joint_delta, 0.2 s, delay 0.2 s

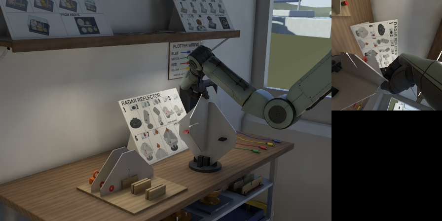R joints 41 35 87 -42 -84 -25, 465 -562 311, -61 -47 -63, 68 -73 -12, 0, tips 19 40 150, 28 55 145, 6 55 142, -13 45 71. Torso joints 787. Base. Camera 793 1104 651, -10 -97 -23, -99 10 2

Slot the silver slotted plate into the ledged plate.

R499474469491544538500t502537484i498486492m500487491r500500501 B500500500
